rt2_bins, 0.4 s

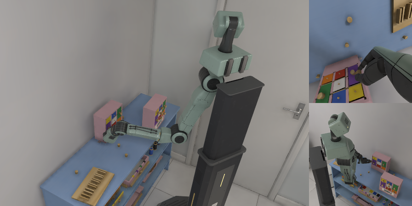R 485 403 139, 94 -23 -26, -12 48 -87, 5, tips 19 38 149, 21 71 150, 8 54 76, -14 52 67. Base. Camera -850 931 1375, 69 -44 -57, -49 -87 8

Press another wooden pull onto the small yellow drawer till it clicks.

0 130 120 135 87 114 168 255 128 128 128 128 128 128 128 128 128 128 128 128 128 128 128
